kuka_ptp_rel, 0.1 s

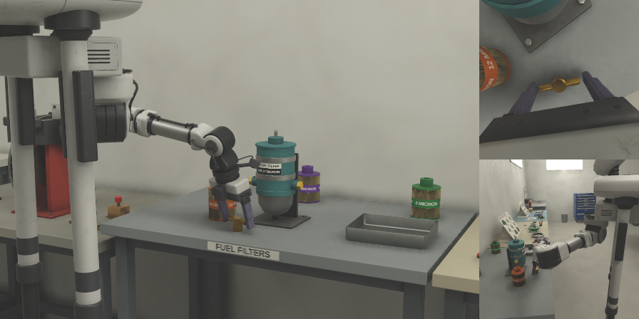R joints -70 89 105 136 -63 -76 -73, 626 18 29, 28 2 -96, 5 -100 -1, 88. Torso joints 604. Base. Camera -427 -1352 466, 60 78 -16, 79 -61 0

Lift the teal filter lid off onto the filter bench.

PTP_REL {A1 -0.23, A2 1.26, A3 -2.36, A4 0.39, A5 -2.63, A6 -0.64, A7 0.37}
GRIP(65.6)
SET_torso({t1 1.7})
